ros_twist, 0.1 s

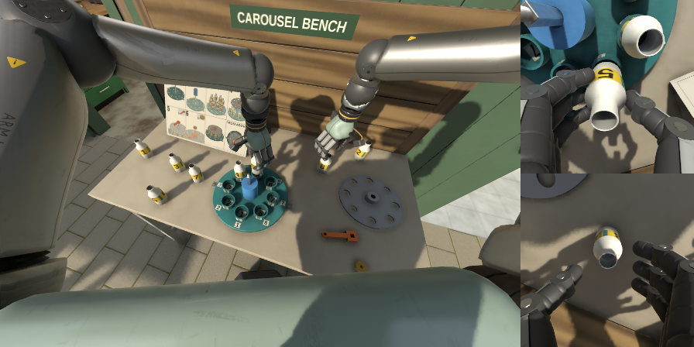R 555 -291 116, 0 1 -100, -29 96 1, 54, tips 0 -36 145, 23 35 146, 0 35 146, -23 34 146. L 532 -18 107, -4 -1 -100, 84 54 -4, 36, tips 0 26 145, 23 -22 146, 0 -28 147, -23 -20 146. Base. Camera 129 -6 586, 58 -3 -81, -6 -100 0

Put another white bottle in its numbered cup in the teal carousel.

right_twist: {linear: {x: 0.000, y: 0.000, z: 0.000}, angular: {x: 0.00, y: 0.00, z: 0.00}}
right_gripper: {position: 0.054}
right_thumb: {thumb_x: 0.000, thumb_y: 0.000, thumb_z: 0.000}
right_index: {index_x: 0.000, index_y: 0.000, index_z: 0.000}
right_middle: {middle_x: 0.000, middle_y: 0.000, middle_z: 0.000}
right_ring: {ring_x: 0.000, ring_y: 0.000, ring_z: 0.000}
left_twist: {linear: {x: -0.003, y: -0.005, z: -0.020}, angular: {x: 0.00, y: -0.08, z: 0.00}}
left_gripper: {position: 0.021}
left_thumb: {thumb_x: 0.000, thumb_y: 0.000, thumb_z: 0.000}
left_index: {index_x: 0.000, index_y: 0.000, index_z: 0.000}
left_middle: {middle_x: 0.000, middle_y: 0.000, middle_z: 0.000}
left_ring: {ring_x: 0.000, ring_y: 0.000, ring_z: 0.000}
cmd_vel: {linear: {x: 0.000, y: 0.000}, angular: {z: 0.00}}
